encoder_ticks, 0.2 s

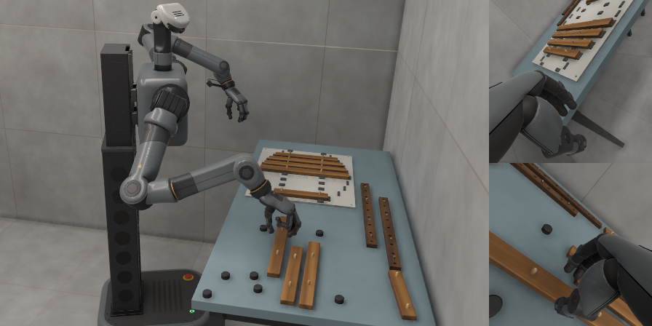R joints -26 33 30 128 37 -74 12, 381 -525 48, 3 -1 -100, 94 -33 3, 40, tips 16 18 124, 26 74 125, 6 75 125, -13 40 66. L joints 73 131 -92 132 132 -39 -51, 381 403 108, -1 0 -100, -71 71 0, 40, tips 17 -18 124, 26 -75 124, 6 -75 125, -13 -40 66. Torso joints 594. Base. Camera 20 -1840 814, 17 91 -38, 99 -16 4
1747,2424,2390,3509,2470,1203,2190,40,16,18,124,26,74,125,6,75,125,-13,40,66,2873,3537,1004,3545,3545,1601,1465,40,17,-18,124,26,-75,124,6,-75,125,-13,-40,66,594,0,0,2048

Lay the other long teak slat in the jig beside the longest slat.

1747,2420,2383,3503,2464,1212,2187,40,16,18,124,26,75,124,6,76,125,-13,40,66,2873,3537,1004,3545,3545,1601,1465,40,16,-18,124,26,-75,124,6,-76,125,-13,-40,67,594,0,0,2048
